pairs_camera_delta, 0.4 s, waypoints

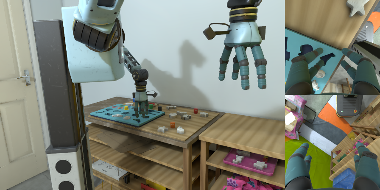R 240 -39 539, 4 97 22, -4 -22 98, 112, tips 19 -66 131, 19 66 131, -19 66 131, -19 -66 131. L -2 107 1233, 4 97 22, -26 23 -94, 44, tips 18 30 131, 19 -30 131, -19 -30 131, -19 30 131. Base. Camera 452, -4 -97 -22

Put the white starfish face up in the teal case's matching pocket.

R: position x=+0 y=+0 z=+0 index index_x=+0 index_y=+0 index_z=+0 middle middle_x=+0 middle_y=+0 middle_z=+0 ring ring_x=+0 ring_y=+0 ring_z=+0 | L: position x=+103 y=+31 z=-98 rotation rx=+0.4 ry=+11.1 rz=+1.9 thumb thumb_x=+0 thumb_y=+0 thumb_z=+0 index index_x=+0 index_y=+0 index_z=+0 middle middle_x=+0 middle_y=+0 middle_z=+0 ring ring_x=+0 ring_y=+0 ring_z=+0 | base forward=+0 left=+0 turn_left=+0.0
